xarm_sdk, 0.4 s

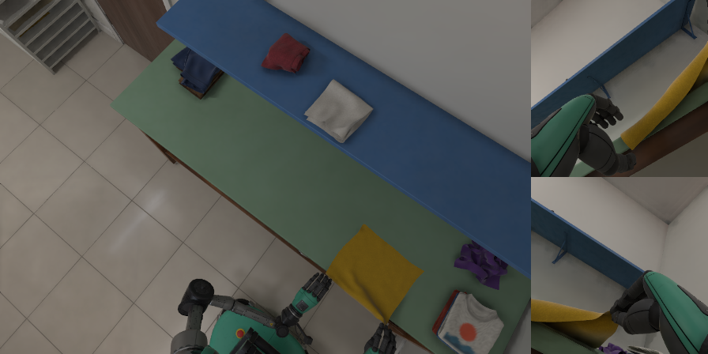R 511 -203 61, 98 14 -15, 15 2 99, 0, tips 13 42 124, 20 48 125, 4 48 125, -13 47 121, -28 49 109. L 512 27 0, 91 -9 -40, -39 3 -92, 56, tips 15 -11 125, 21 -82 125, 4 -82 125, -13 -83 121, -28 -85 109. Base. Camera 439 242 1219, 21 17 -96, 61 -80 0
right.set_servo_cartesian([510.6, -203.1, 61.0, 98.5, -0.1, 98.2])
right.set_gripper_position(0)
right.move_thumb(12.9, 42.0, 124.2)
right.move_index(20.0, 48.1, 124.8)
right.move_middle(4.2, 47.7, 125.3)
right.move_ring(-12.7, 46.5, 121.1)
right.move_little(-27.9, 49.4, 109.5)
left.set_servo_cartesian([511.7, 27.1, -0.3, -113.3, -0.3, -95.4])
left.set_gripper_position(492)
left.move_thumb(15.3, -11.4, 124.5)
left.move_index(21.1, -82.0, 125.5)
left.move_middle(3.5, -81.9, 125.1)
left.move_ring(-12.8, -83.0, 121.2)
left.move_little(-27.9, -84.7, 108.7)
base.move(0.0, 0.0, 0.0)

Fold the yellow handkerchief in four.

right.set_servo_cartesian([510.5, -203.1, 61.1, 98.5, -0.1, 98.2])
right.move_thumb(17.3, 59.8, 116.9)
right.move_index(19.5, 37.2, 120.3)
right.move_middle(4.6, 43.3, 122.7)
right.move_ring(-12.7, 46.5, 121.2)
right.move_little(-27.8, 49.8, 109.4)
left.set_servo_cartesian([527.5, 26.0, -1.1, -124.4, -0.5, -95.3])
left.set_gripper_position(494)
left.move_thumb(15.4, -11.1, 124.5)
left.move_index(21.1, -82.1, 125.5)
left.move_middle(3.6, -82.1, 125.1)
left.move_ring(-12.8, -83.2, 121.2)
left.move_little(-27.9, -84.8, 108.7)
